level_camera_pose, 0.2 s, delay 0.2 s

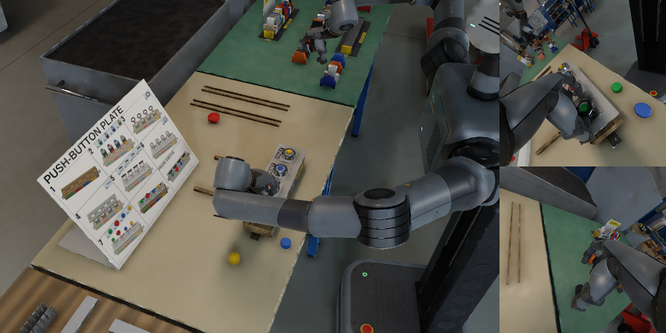R 214 838 1363, -1 100 1, -44 -1 90, 29, tips 17 15 108, 27 77 109, 6 44 75, -13 40 66. L 29 921 788, 2 100 -1, -50 0 -86, 26, tips 17 -17 107, 27 -75 110, 6 -44 75, -13 -40 67. Base. Camera 991, 0 71 71, 100 0 0
R554710591499600501456499590029t500500500i500500500m500500500r500500500 L507730447502600499450500414026t500500500i500500500m500500500r500500500 B500500500

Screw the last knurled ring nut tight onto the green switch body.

R554710591499600501456499590028t499500500i499500500 L507730446500600500536500407026t500501500
